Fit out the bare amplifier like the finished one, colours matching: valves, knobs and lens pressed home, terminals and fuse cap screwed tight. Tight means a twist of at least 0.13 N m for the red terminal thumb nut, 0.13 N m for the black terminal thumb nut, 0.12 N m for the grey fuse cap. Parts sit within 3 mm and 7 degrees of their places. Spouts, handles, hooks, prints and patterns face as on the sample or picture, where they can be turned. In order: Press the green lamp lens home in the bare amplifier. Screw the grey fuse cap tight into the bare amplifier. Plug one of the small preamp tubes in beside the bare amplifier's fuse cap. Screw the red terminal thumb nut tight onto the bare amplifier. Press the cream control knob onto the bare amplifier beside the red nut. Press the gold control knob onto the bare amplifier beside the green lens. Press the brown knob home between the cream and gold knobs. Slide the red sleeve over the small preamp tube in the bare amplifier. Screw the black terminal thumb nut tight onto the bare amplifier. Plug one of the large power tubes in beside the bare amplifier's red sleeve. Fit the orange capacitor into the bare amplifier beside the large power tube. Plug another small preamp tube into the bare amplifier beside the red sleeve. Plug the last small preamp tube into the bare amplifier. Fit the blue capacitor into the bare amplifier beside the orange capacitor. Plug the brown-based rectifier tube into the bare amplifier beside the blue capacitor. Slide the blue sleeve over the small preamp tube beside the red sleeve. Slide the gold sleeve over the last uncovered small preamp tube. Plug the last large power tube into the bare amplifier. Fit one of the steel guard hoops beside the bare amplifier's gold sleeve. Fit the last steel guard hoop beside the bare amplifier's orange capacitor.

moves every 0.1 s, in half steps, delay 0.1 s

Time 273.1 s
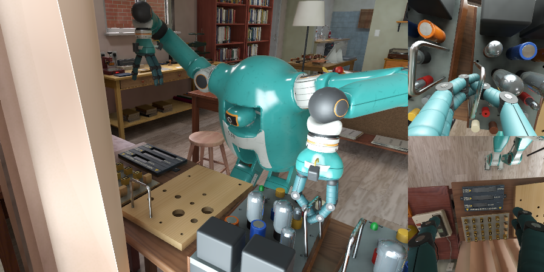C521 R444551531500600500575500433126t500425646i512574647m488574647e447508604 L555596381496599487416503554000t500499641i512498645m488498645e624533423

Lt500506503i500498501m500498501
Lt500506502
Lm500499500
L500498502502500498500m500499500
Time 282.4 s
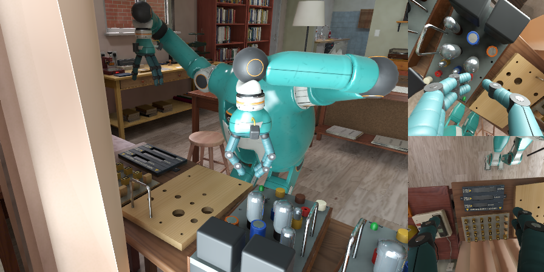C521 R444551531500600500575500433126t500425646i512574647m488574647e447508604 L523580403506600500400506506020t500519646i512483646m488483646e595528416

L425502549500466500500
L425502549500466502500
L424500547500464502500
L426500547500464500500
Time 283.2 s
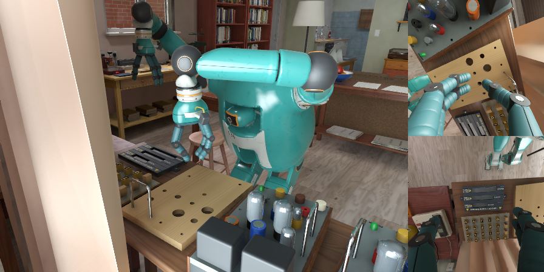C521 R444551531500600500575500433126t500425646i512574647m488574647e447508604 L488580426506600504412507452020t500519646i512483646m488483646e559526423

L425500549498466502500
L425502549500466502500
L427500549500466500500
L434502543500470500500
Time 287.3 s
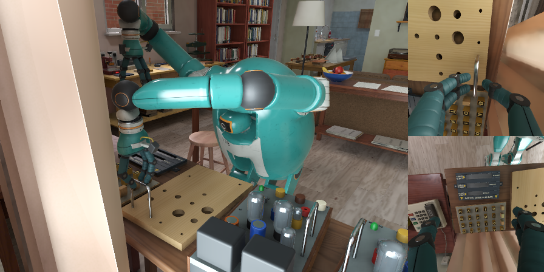C521 R437551512500600500575500433126t500425646i512574647m488574647e439508585 L455600425504600505438506421020t500519646i512483646m488483646e527536418

hold
hold
hold
Lt500494500i500504501m500504501
hold
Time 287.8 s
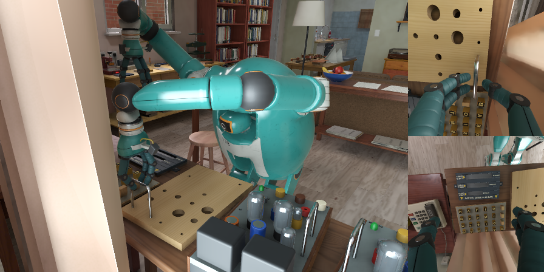C521 R437551512500600500575500433126t500425646i512574647m488574647e439508585 L455601425504600505438506422019t500519646i512483646m488483646e527537418

Lt500494500i500505500m500504500
Lt500494500i500506500m500506500
Lt500494500i500506500m500506500
Lt500494500i500506500
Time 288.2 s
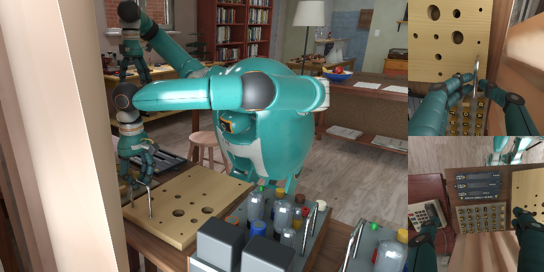C521 R437551512500600500575500433126t500425646i512574647m488574647e439508585 L455601425504600505438506421007t500512646i512488647m488488647e527537418

Lt500498499i500502499m500501499
Lt500487493i500511495m500510495
Lt500475485i500520490m500520490
Lt500467478i500527485m500526486
L500494502t500469479
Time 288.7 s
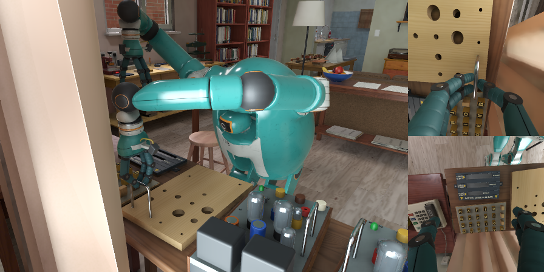C521 R437551512500600500575500433126t500425646i512574647m488574647e439508585 L455601425504600505438506421002t500509645i512490647m488490646e527537418

L500484502
L502462500500502500500
L504440499500504500500t500470480m500526486
L525436493500518500500
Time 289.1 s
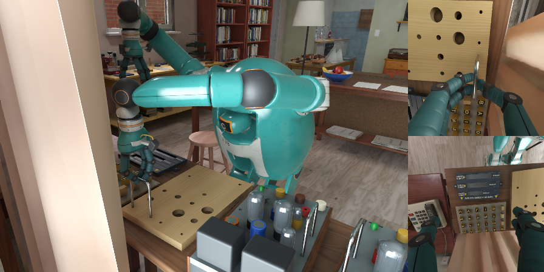C521 R437551512500600500575500433126t500425646i512574647m488574647e439508585 L455597425504600505438507422001t500508645i512490647m488490646e528535418

L562450483500542500500
L589466475500560500500
L598480473500566500500
L601488474500568498500
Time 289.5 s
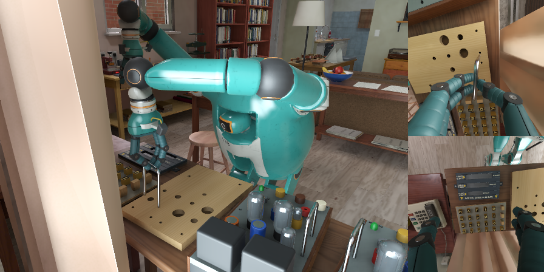C521 R437551512500600500575500433126t500425646i512574647m488574647e439508585 L467586422505600504419506442001t500508644i512490647m488490646e538528411

L599488475502568498500
L599488475502568498500
L600490472500568498500e595492474
L600490472500568498500
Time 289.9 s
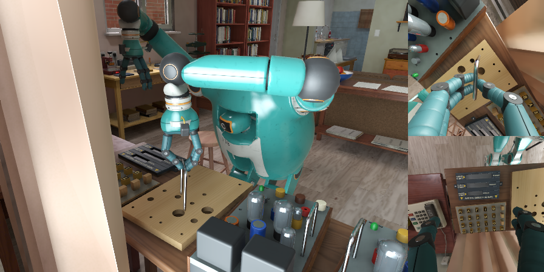C521 R437551512500600500575500433126t500425646i512574647m488574647e439508585 L491583415506600501400506496001t500508644i512490647m488490646e564527400

L599488475502568498500
L593496476502564498500
L581508478500556498500
L556518486500540498500
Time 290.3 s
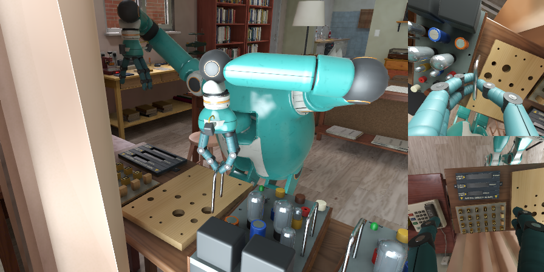C521 R437551512500600500575500433126t500425646i512574647m488574647e439508585 L510582410506600498408506539001t500508644i512490647m488490646e580527398

L527524492500522500500
L507518496
L502508500502502500500
L500502500
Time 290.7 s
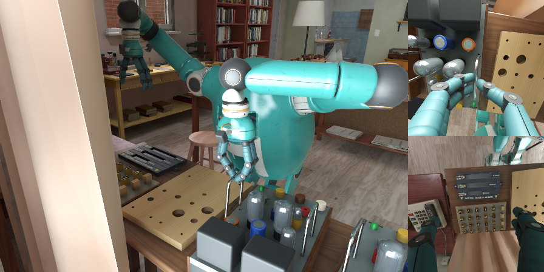C521 R437551512500600500575500433126t500425646i512574647m488574647e439508585 L518586408505600497418506556001t500508644i512490647m488490646e589530397

hold
hold
L498500500497500497500
L496502499495498495500
